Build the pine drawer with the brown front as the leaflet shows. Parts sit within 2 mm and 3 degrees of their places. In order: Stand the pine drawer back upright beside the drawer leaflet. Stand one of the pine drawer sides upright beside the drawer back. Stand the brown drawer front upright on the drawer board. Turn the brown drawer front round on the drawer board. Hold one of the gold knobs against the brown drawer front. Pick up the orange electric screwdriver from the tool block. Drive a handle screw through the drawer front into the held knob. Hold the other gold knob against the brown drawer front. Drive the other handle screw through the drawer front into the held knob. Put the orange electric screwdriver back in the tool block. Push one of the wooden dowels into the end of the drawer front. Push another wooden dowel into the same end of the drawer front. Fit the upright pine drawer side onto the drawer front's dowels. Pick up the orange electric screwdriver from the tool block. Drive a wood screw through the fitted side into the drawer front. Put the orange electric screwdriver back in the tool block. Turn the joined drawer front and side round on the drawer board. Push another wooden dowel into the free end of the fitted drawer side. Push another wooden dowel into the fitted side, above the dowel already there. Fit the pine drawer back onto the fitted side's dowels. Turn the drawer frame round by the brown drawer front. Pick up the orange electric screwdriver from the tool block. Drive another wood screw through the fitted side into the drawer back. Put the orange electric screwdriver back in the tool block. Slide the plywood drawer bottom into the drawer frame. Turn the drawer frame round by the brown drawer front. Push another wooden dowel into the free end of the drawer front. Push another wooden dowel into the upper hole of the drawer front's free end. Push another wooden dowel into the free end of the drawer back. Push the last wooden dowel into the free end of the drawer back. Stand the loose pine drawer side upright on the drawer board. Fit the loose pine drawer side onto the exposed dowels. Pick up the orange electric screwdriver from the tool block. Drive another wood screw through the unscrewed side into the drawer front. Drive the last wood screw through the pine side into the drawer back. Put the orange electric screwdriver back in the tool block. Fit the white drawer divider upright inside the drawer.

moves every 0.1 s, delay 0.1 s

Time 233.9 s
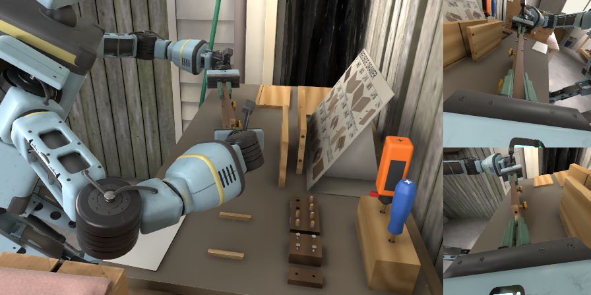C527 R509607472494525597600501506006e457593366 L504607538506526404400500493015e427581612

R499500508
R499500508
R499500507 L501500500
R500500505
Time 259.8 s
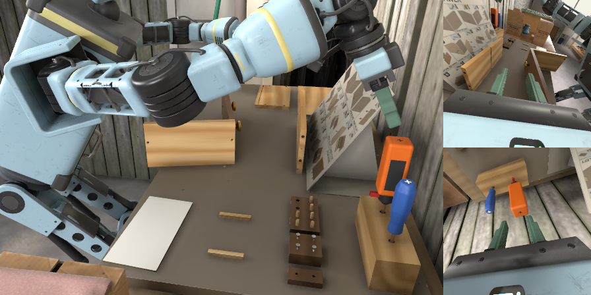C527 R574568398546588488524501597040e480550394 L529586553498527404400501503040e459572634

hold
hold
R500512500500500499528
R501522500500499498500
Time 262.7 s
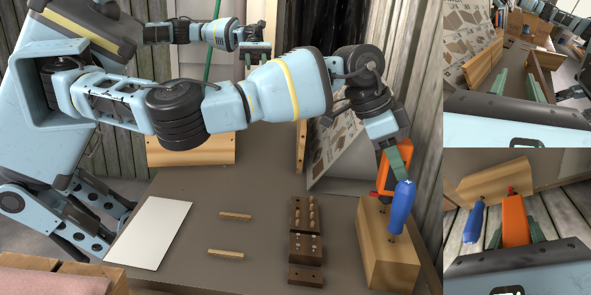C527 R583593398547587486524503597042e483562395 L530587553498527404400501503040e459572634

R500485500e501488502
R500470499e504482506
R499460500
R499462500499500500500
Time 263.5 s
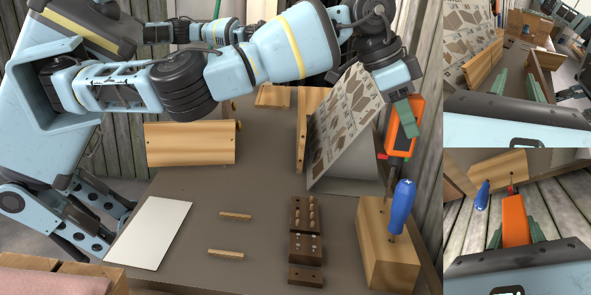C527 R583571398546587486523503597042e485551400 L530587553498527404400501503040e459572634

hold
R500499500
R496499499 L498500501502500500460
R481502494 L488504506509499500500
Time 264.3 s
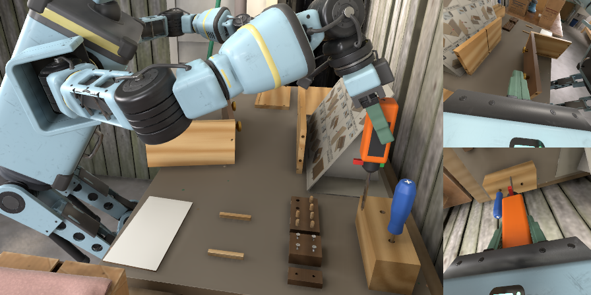C527 R567573392547587486523503597042e474554387 L519589558501550413400500499000e453565640

R452508485501498500500e455512468 L465513521519498501500
R452508484502498500500e454510472 L471524517517498501500
R452509484 L478534513515498500500
R466515489501499500500 L484540510513498500500
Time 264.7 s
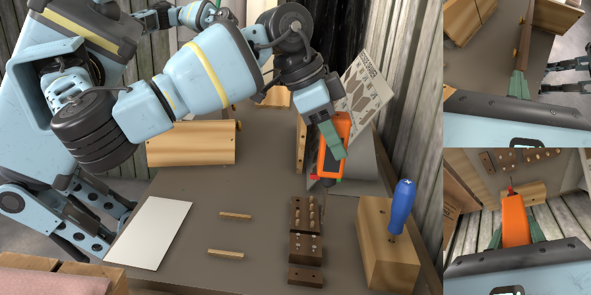C527 R546576386548587490520500598042e455559373 L506597566503571430400500495000e441559647

R482521495 L488540508511499501500
R493516499 L494527505507499501500
R498506500 L498510502
hold
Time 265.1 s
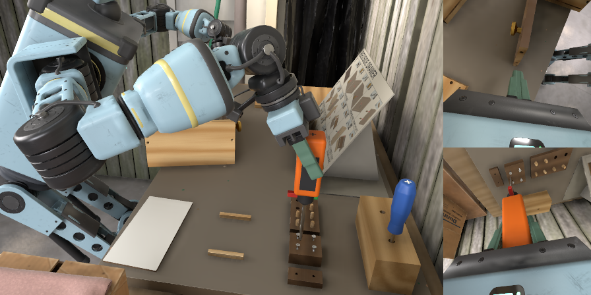C527 R539583384548587490519500598042e444562368 L502610569504580440400500493000e438561648

hold
R499501501 L501506492500501500500e507496497
R498503501 L502513485500501499500e512498494
R498504500501500500500e498501499 L502515483500501499500e513503494
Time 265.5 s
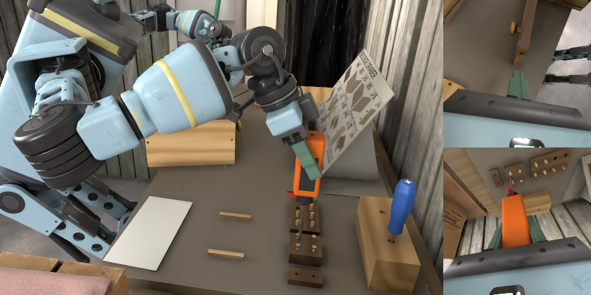C527 R539584384548587490519500598042e444562368 L502612567504580440400500494000e439561648

R499503500e497499499 L502512484
L502507488
L501504492
L500501496
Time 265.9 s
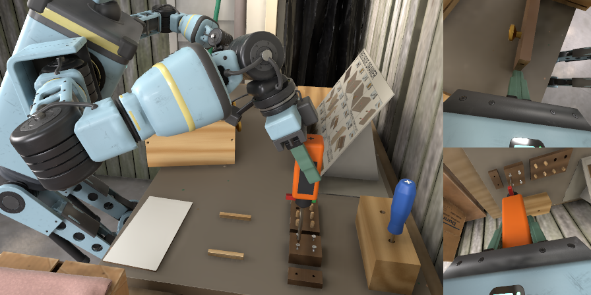C527 R539585384548587491519499598042e443562368 L503617561504580440400501495000e444561645

R499499500 L499500498501501500500
hold
L500500500500500500500
hold
hold
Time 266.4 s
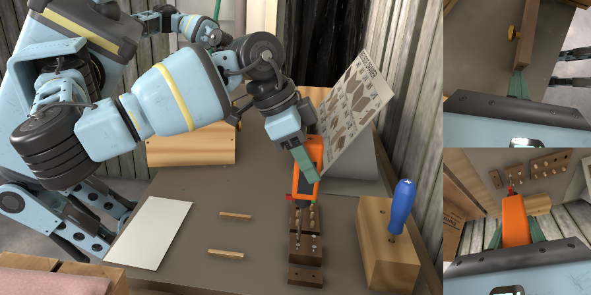C527 R539585384548587491519499598042e443562368 L502617560504580440400501495000e445561645

R500500500
R500502500
R500503500
R499503500
R499502500
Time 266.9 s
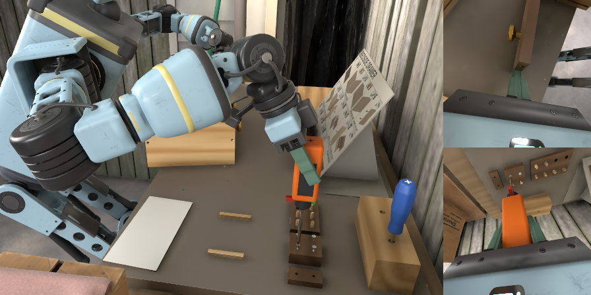C527 R539586384548587491519499598042e443562368 L503617560504580440400501495000e445561645

R500504500
R500504500
R500505500
hold
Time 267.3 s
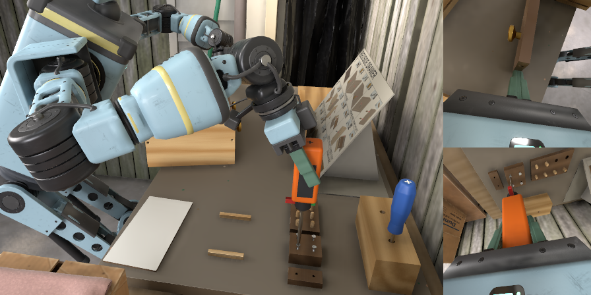C527 R539587384549587491519499598042e442563367 L502617560504580440400501495000e445561645

hold
hold
hold
hold
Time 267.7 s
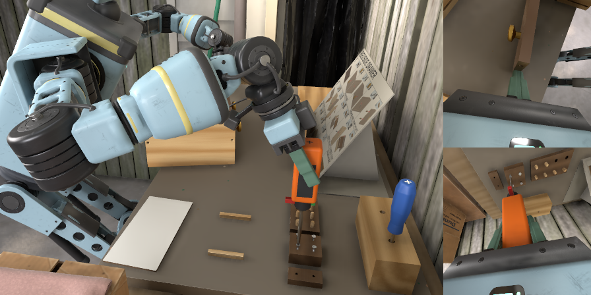C527 R539587384549587491519499598042e442563367 L502617560504580440400501495000e445561645

hold
hold
hold
hold
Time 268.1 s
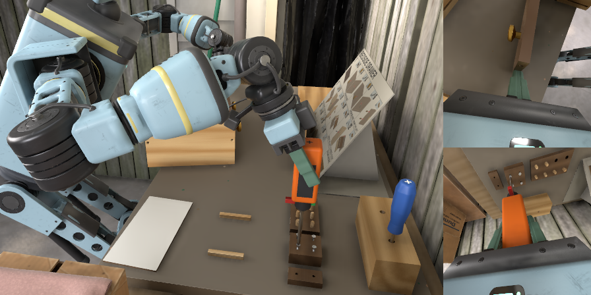C527 R539587384549587491519499598042e442563367 L502617560504580440400501495000e445561645

hold
hold
R500502500
R500498500
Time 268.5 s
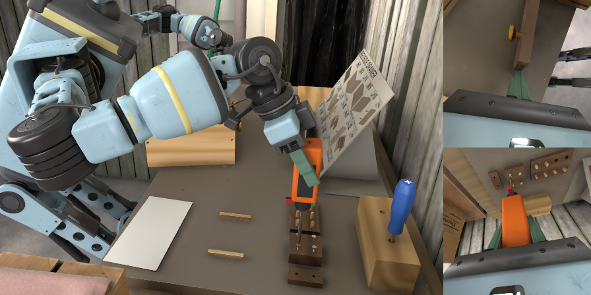C527 R539587384549587491519499598042e442563367 L502617560504580440400501495000e445561645

R500494500
R500489500
R500487501
R500487500
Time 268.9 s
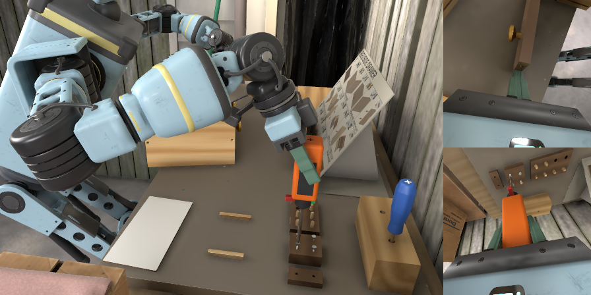C527 R539585384548587491519499598042e443562368 L503617560504580440400501495000e445561645

R500488500
R499487500
R499483501
R500481500
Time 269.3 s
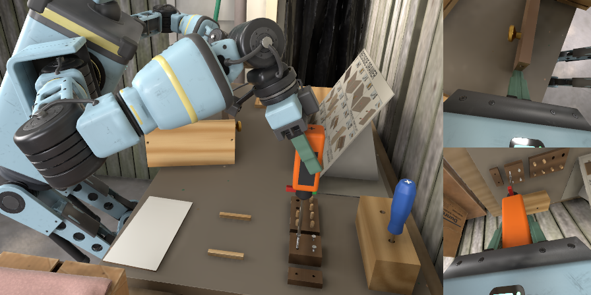C527 R539580384548587491519499598042e445561368 L503617560504580440400501495000e445561645

R500488500
R500495500
hold
hold
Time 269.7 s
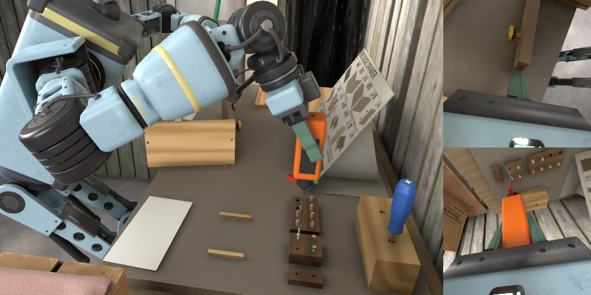C527 R539575384548587491519499598042e446560369 L503617560504580440400501495000e445561645

R478494498
R456489494499499499500
R448487490496497498500
R454489488493494497500
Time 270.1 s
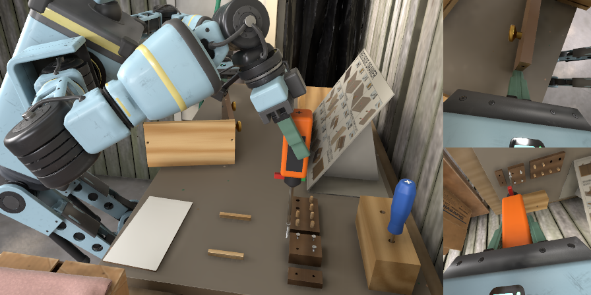C527 R530573383549587491519500598042e439561366 L503617560504580440400501495000e445561645

R475494488489489495500
R496497488485486493500
R511501489483485493500
R517502489484485493500
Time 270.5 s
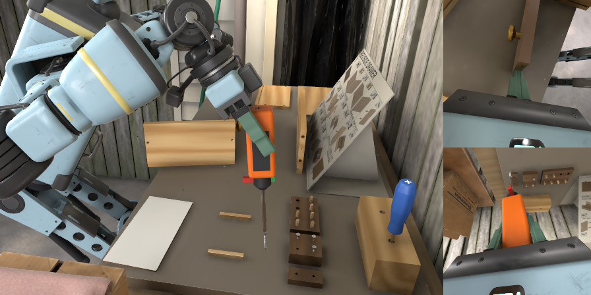C527 R519570378557581485505514599042e425563364 L502617560504580440400501495000e445561645

R519502491484485493500
R518501492483486493500
R517500493482486493500e497504499
R516500494482486494500e497504499
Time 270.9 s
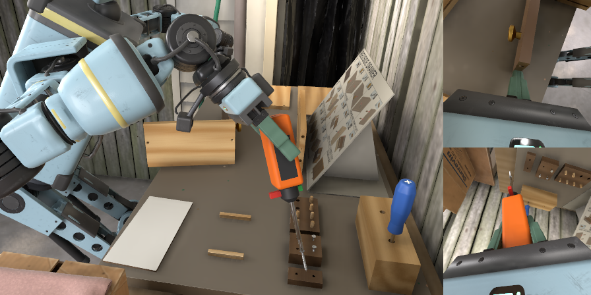C527 R526571374569570481486539591042e422564364 L502617560504580440400501495000e445561645

R515500495482486494500e496503499
R513500496482486495500
R511500497481487495500
R511499497481488495500
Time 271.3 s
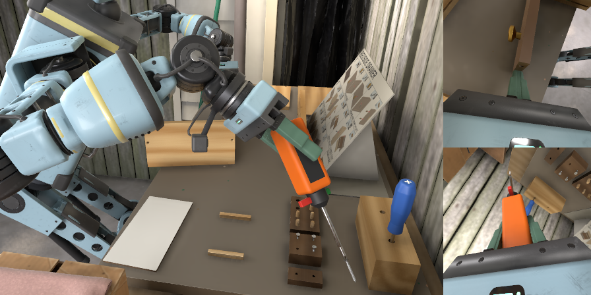C527 R533571372578558479473563573042e421565364 L503617560504580440400501495000e445561645

R510499498481487496500
R509500499481487496500
R508500500481488496500
R507500502480488496500
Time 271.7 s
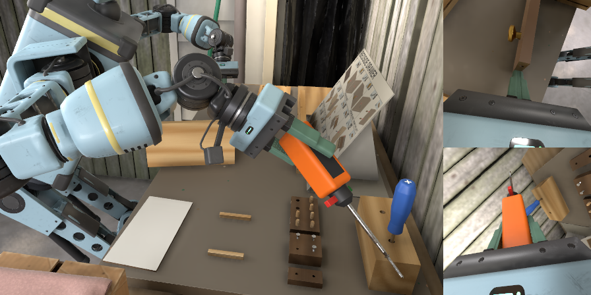C527 R538572371586547480466582546042e419565364 L503617560504580440400501495000e445561645

R506500503480488496500
R505501504481488496500
R504501504481488496500
R504501505480488497500e496504499
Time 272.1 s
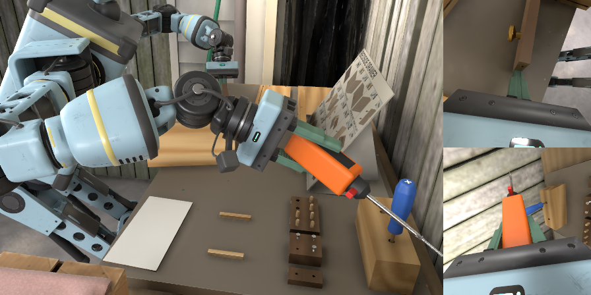C527 R541572372592537484465593514042e417565364 L503617560504580440400501495000e445561645

R503501507480488497500e497504500
R503501507480488496500
R501503508480488496500
R500504508481488496500
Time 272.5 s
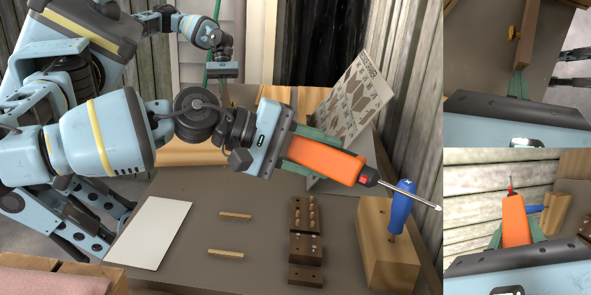C527 R542573374595528491470593480042e415566364 L503617560504580440400501495000e445561645

R499504510481488496500
R499504510481488496500
R498505511481487496500
R496507511481487496500
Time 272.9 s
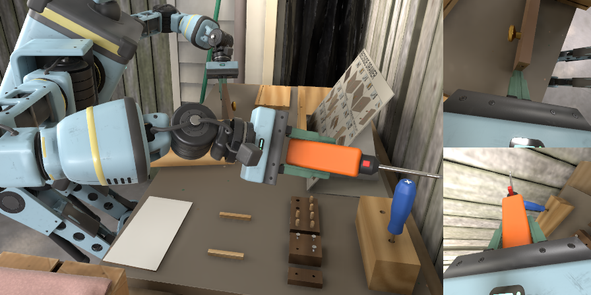C527 R542575378598522502482584449042e413564364 L502617560504580440400501495000e445561645

R495507512480487496500
R495507513481487495500
R494508514481487495500
R492510514482487495500
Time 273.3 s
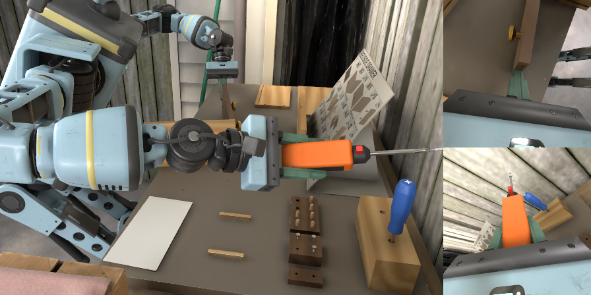C527 R540578383597519515499566425042e412560364 L502617560504580440400501495000e445561645

R491510515482487495500
R490510514482487495500
R489510514482486495500
R487511514483485494500
